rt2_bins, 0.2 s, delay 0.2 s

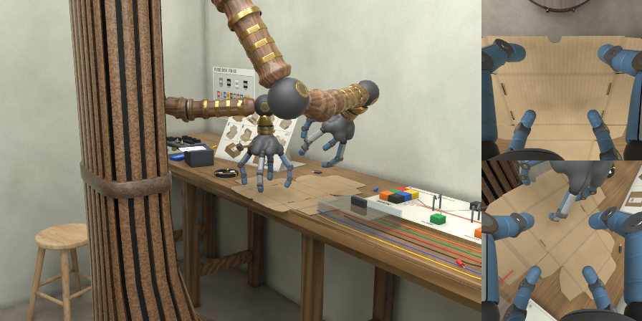R 523 -155 196, -17 66 -73, 98 21 -4, 110, tips 0 -65 179, 64 0 179, 0 64 179, -64 0 179. L 421 3 56, 0 0 -100, -69 72 0, 139, tips 0 79 179, 79 0 179, 0 -79 179, -79 0 179. Base. Camera -650 -1582 594, 51 83 -23, 85 -52 -1

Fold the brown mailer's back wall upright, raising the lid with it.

0 155 131 113 150 144 109 111 128 128 128 128 128 128 128 128 128 128 128 128 128 128 116 128 128 128 74 128 128 128 128 128 128 128 128 128 128 128 128 128 128 128
